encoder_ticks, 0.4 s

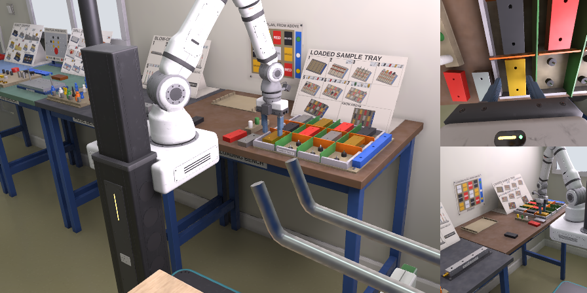R joints 25 29 132 0 19 -23, 411 -160 56, 1 0 -100, -3 -100 0, 54. Torso joints 555. Base. Camera -914 -978 673, 71 58 -40, 61 -79 -6
2327,2379,3547,2053,2263,1787,54,555,0,0,2048

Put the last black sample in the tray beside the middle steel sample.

2187,2319,3587,2057,2286,1913,54,555,0,0,2048
